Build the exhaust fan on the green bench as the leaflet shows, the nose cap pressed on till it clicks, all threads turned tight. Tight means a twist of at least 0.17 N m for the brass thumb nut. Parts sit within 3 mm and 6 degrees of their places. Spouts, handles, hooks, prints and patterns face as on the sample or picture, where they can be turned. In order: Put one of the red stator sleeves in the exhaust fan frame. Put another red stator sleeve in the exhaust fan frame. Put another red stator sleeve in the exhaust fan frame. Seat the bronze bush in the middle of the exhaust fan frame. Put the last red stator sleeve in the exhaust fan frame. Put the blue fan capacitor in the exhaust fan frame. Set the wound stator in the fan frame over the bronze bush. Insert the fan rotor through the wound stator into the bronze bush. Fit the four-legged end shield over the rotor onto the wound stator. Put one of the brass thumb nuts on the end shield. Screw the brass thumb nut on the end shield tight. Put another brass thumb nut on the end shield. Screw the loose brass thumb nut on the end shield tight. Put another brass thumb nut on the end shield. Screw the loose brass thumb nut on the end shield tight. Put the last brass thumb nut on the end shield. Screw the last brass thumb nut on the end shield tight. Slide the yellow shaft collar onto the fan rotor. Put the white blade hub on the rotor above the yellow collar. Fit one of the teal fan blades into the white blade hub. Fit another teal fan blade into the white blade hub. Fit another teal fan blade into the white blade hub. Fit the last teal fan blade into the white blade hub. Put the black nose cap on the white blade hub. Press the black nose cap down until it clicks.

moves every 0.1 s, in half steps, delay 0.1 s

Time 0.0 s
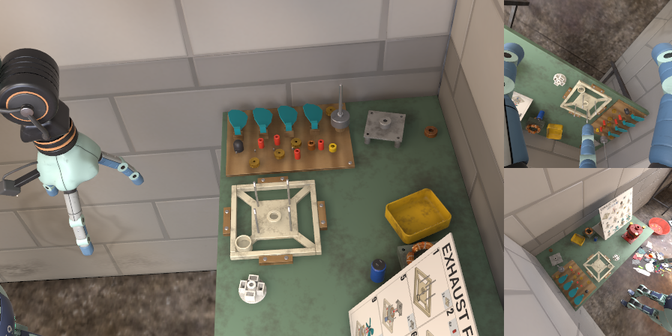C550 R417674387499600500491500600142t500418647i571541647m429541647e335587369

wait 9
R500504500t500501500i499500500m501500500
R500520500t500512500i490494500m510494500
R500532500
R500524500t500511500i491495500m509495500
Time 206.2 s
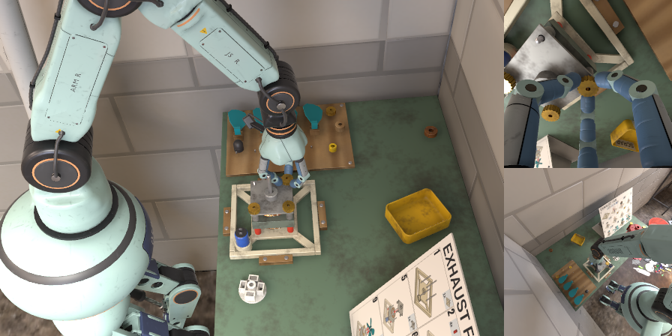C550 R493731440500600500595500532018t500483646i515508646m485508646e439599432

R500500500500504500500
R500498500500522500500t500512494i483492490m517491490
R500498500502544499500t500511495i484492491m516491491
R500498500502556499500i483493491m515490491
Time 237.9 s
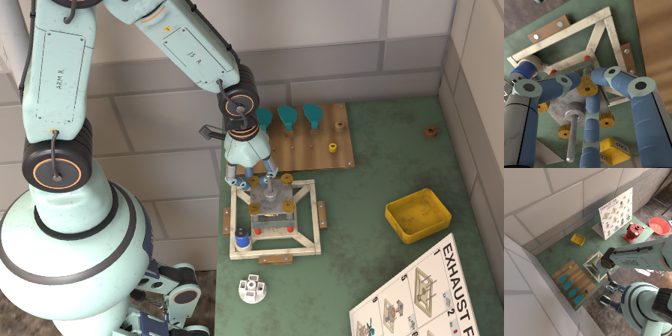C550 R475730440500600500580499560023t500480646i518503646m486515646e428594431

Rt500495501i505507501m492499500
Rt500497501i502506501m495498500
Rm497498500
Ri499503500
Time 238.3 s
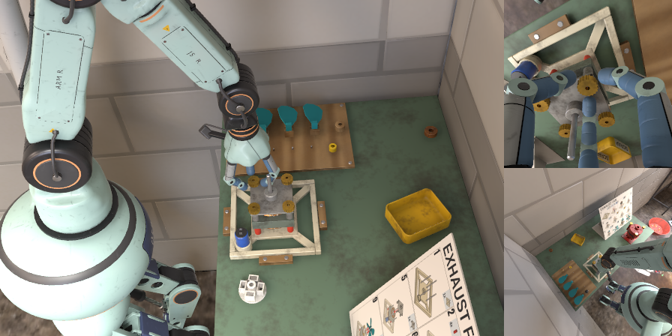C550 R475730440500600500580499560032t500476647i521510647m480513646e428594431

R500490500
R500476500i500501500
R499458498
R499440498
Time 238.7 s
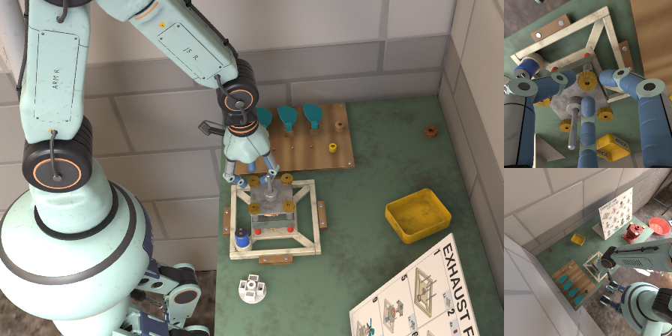C550 R475725440501600500580499560032t500476647i521512646m479512646e423592430

R498436501
R498442501
R500460500
hold
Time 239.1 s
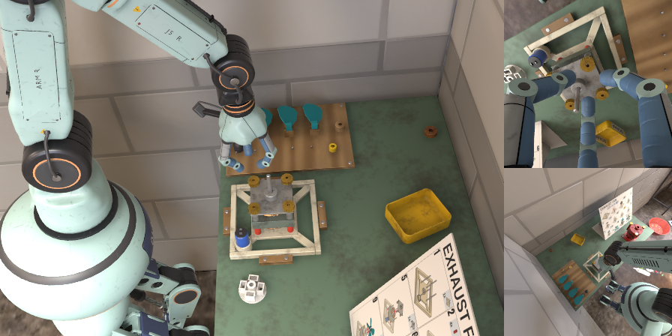C550 R475712440501600500580499560032t500476647i521512646m479512646e413589428

R502498499
hold
Rt500502500i499500500m501499500
R510496509t500504499i497498499m503498499
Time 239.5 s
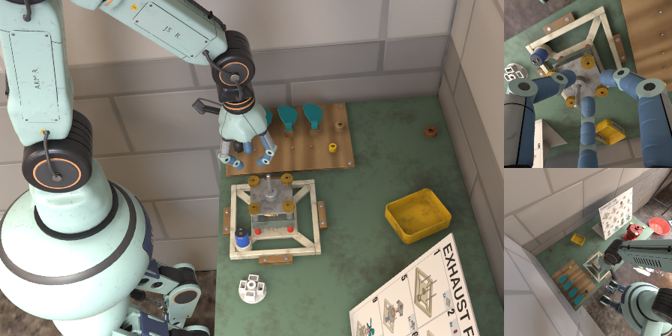C550 R475712439500600500580499560032t500476647i521512646m479512646e413589428

R526488522500502500500t500510496i489493495m511493495
R548494539t500504498i495497498m505497498
R566510554500504500500t500509496i490494495m510494495
R574526564500506500500t500495502i505503503m495503503
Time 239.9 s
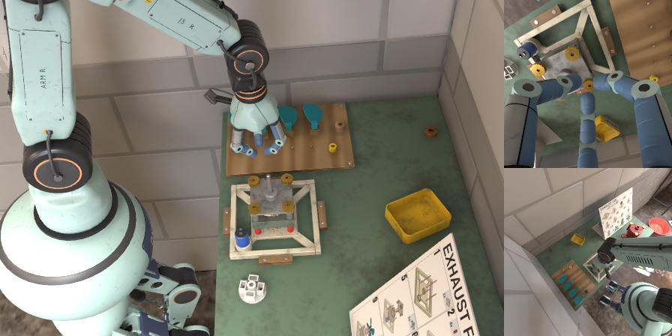C550 R485712447500600500581500558015t500484644i513507643m487508643e421591431

R577534567502506499500
R577542565502506499500
R576548563502506499500
R576552563502506499500
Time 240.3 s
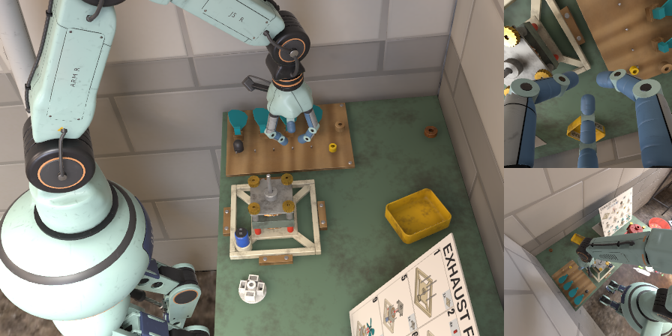C550 R501721461499600500584500555026t500479646i518510646m482511646e440601439

R573554560501506497500
R569558557499504498500
R564560555502504499500
R548558539
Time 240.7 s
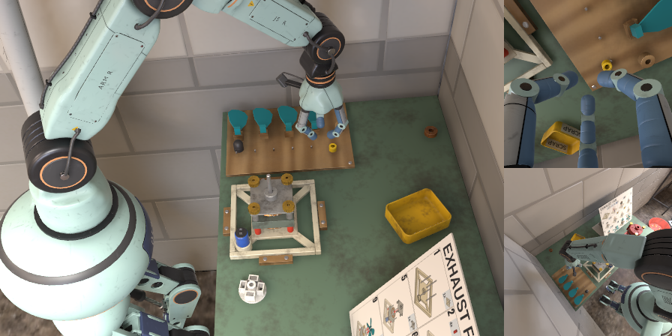C550 R516733474499600500586501551027t500478646i518510646m482511646e455615448

R528554521501502497500
R509536507
hold
R500502500
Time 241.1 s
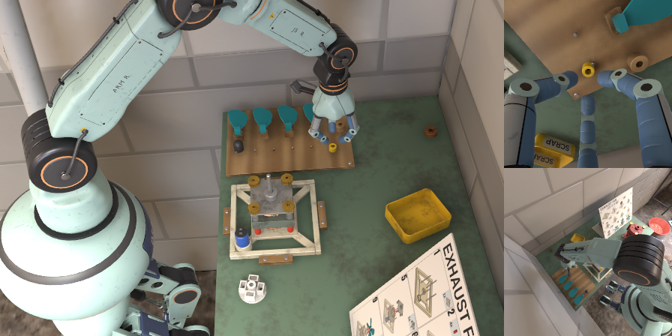C550 R520741477500600500586500551027t500478646i518510646m482511646e460621450

hold
hold
R498512501
R499530503500498500500
R499540503
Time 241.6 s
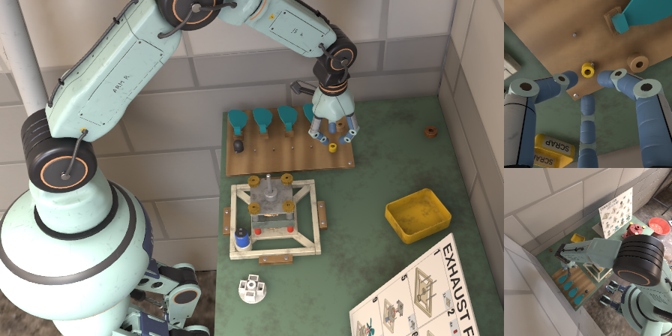C550 R520743477500600500586500551027t500478646i518510646m482511646e461622451

R501540502
R500530500
hold
hold
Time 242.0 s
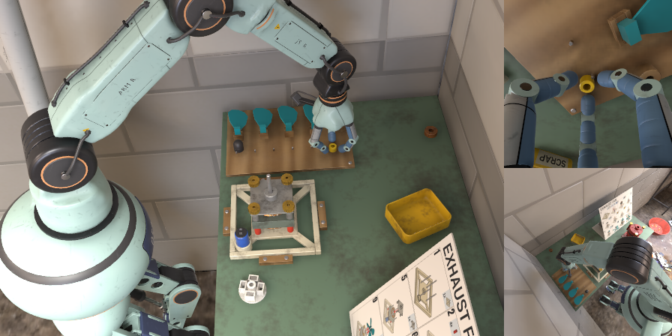C550 R520750477500600500586500551027t500478646i518510646m482511646e463626452

Ri499500500m501499500
Rt500504500i496498500m504498500
hold
Rt500504500i496498500m504498500
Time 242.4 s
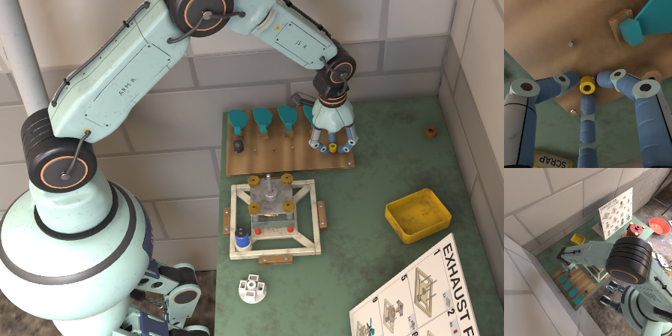C550 R520750477500600500586500551022t500481646i516509647m484509647e463626452

Rt500504500i496498500m504497500
Rt500504500i496498500m504497500
Rt500504500i500499500m504497500
Rt500501500i498499499m502499499
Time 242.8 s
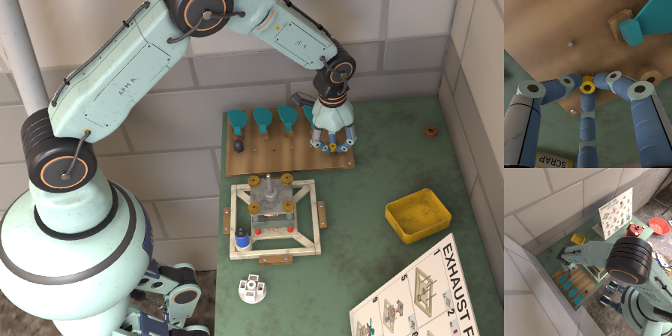C550 R520750477500600500586500551015t500485647i514508647m487507647e463626452

Rt500505497i492495495m508496495
Rt500509495i485491492m514492492
Ri488493493m511493493
Rt500508496i489493494
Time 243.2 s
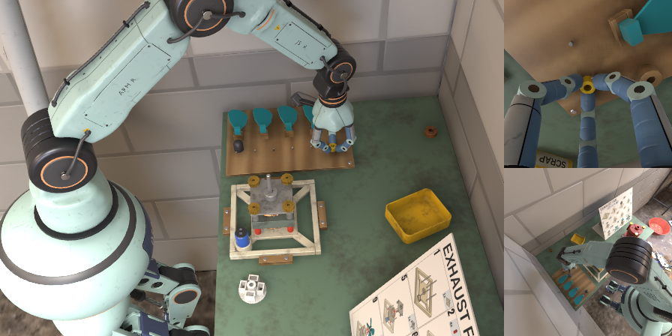C550 R520750477500600500586500551012t500485646i512507646m488507646e463626452

hold
hold
R499480498i490493495
R495456493
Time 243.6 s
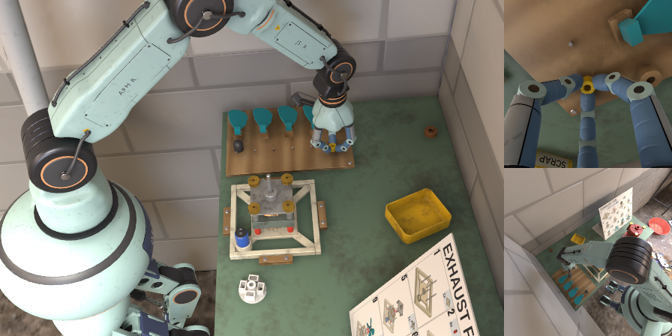C550 R520748477500600500586500551012t500485646i512507646m488507646e463625452

R482438475
R466430457
R457428444
R452432437t500509495i488493493m512493493
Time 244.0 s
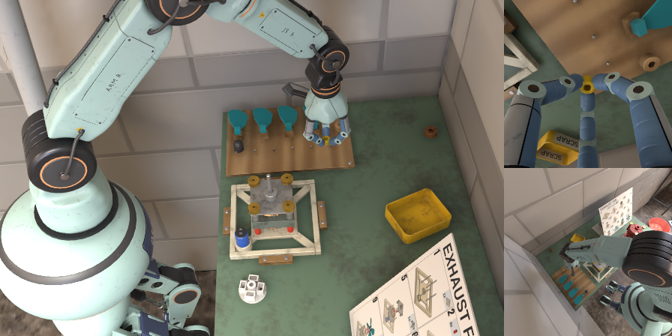C550 R514734469501600501586499551012t500485646i512507646m488507646e453612445

R449434434t500511495i487492492m513492493
R448436432t500512494i485491491m514491491
R447440430499502503500i486491491
R447442430
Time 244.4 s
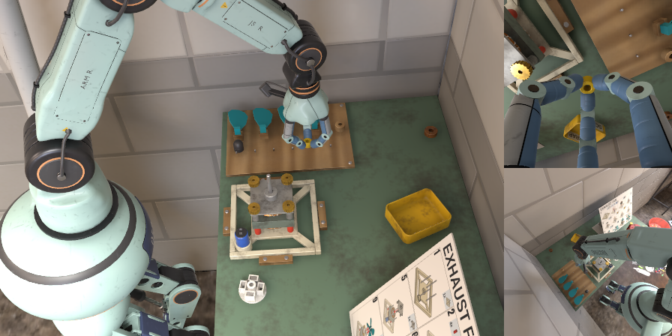C550 R502720455500600501586499551012t500485646i512507646m489506646e439600436

R446444429
R446448427
R444456427
R448468432
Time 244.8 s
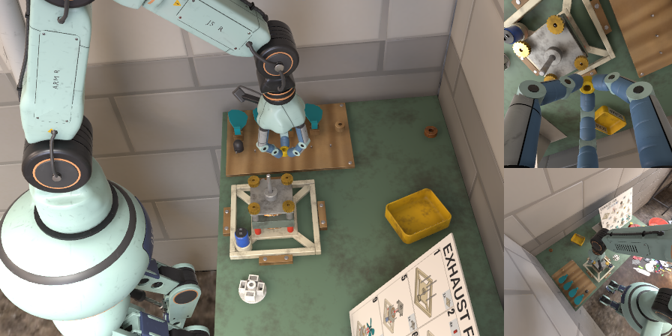C550 R490709439500600501586499551012t500485646i512507646m489506646e422592429

R460492447
R476512466
R490514485t500510495i489492493m512493493
Rt500508496i492493495m509494495
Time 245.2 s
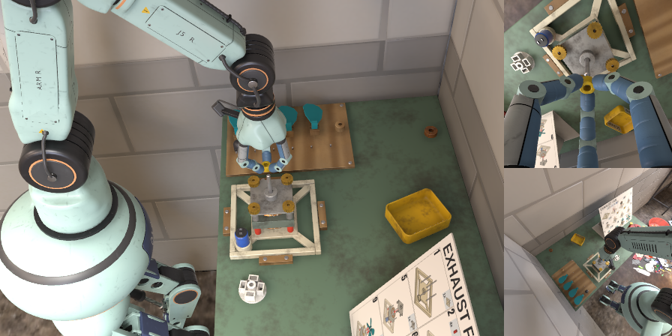C550 R484709431500600501586500551012t500485646i512507646m489506646e417590428

hold
hold
R500502500
R503506501
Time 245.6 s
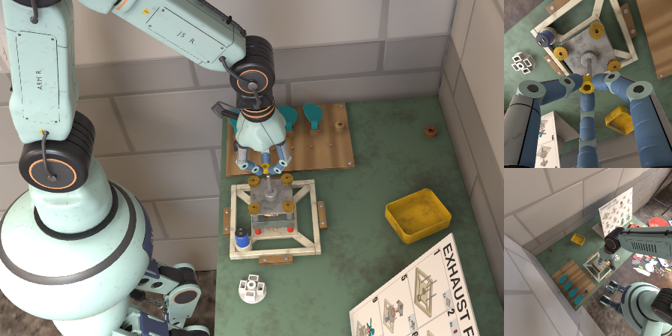C550 R484709431500600500586500551012t500485646i512507646m488506646e418590428

R503508501
R501508502
R501508502498500501500
R501508502
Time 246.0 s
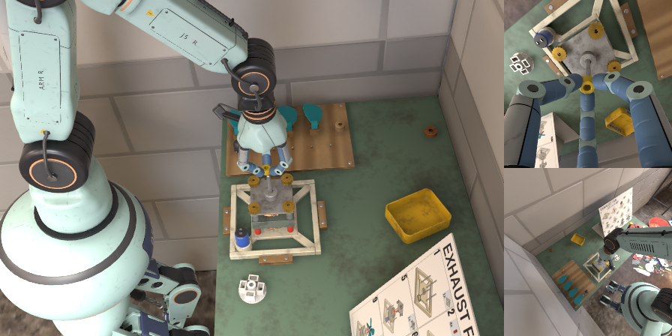C550 R484711431499600500586501551012t500485646i512507646m488506646e419590428

R501506504
R501506502
R500508500
R500510500
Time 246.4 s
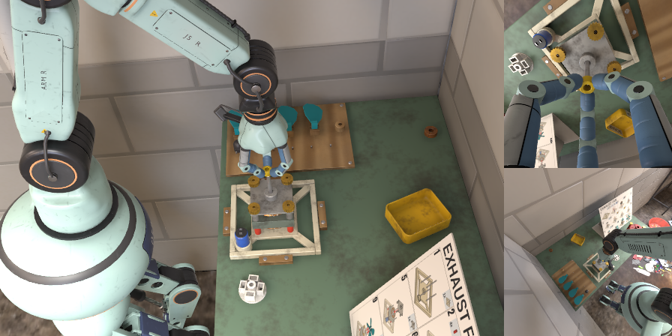C550 R485712431499600500586501551012t500485646i512507646m488506646e420591428

R500508500
R500508500
R500506500
hold
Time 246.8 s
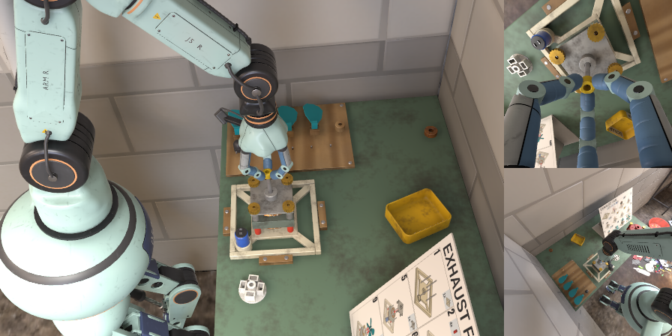C550 R485714431499600500586501551012t500485646i512507646m488506646e422591428

hold
R500516500
R500532500
R500542500
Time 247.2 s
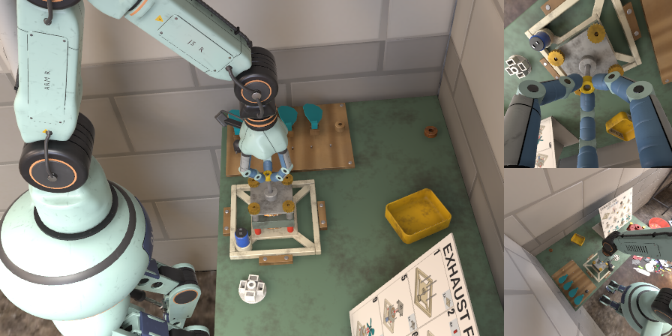C550 R485718431499600500586501551012t500485646i512507646m488506646e424592428

R500546500
R500540500
R500528500
R500514500t500509495m508494495
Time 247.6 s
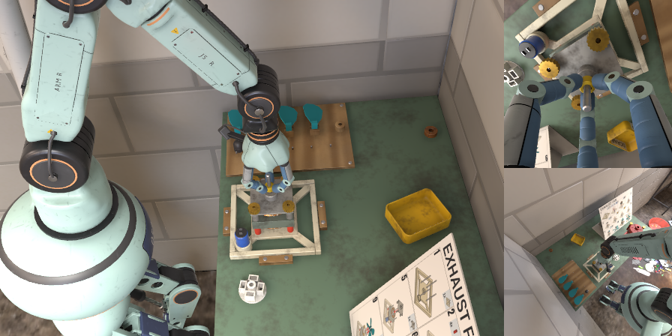C550 R485726431499600500586501551012t500485646i512507646m488506646e431595429

R500504500
hold
Rt500509496
R500500500
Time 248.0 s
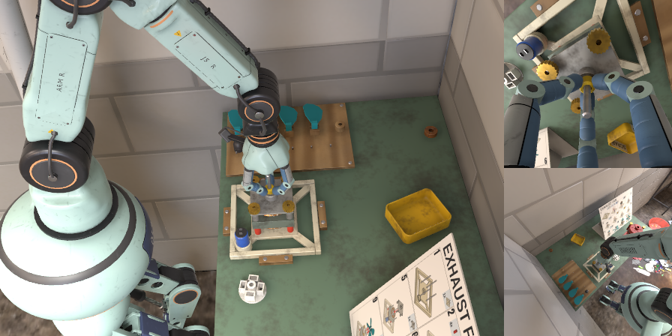C550 R485726431499600500586501551012t500485645i512507646m488506646e431595429

hold
hold
Rt500506497i494496497m506496497
R500498500t500501499i499499499m501499499
Rt500498500i501501500m499501500
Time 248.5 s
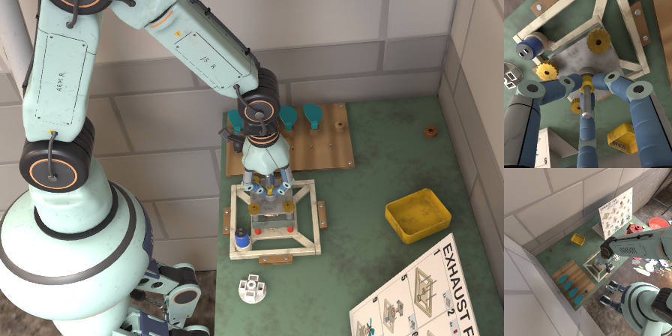C550 R485726431499600500586501551013t500485646i512507646m488506646e431595429

Rt500496500i503502500m497502500
Rt500495500i506503500m494503500
Rt500494500i506504500m494504500
Rt500497501
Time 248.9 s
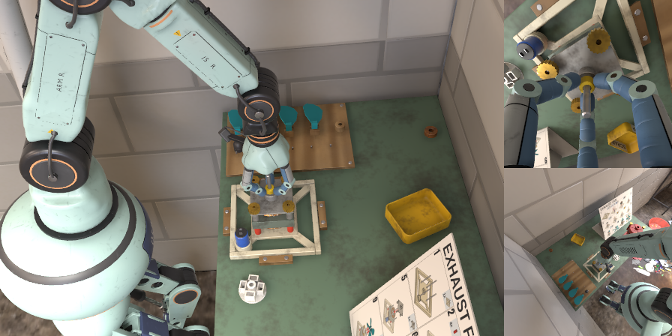C550 R485726431499600500586501551022t500480646i516509646m484508646e431595429

R500496500t500494501i506504501m494504501
R500478500t500486501i513508501m486508501
R500458500t500486500
R499434498
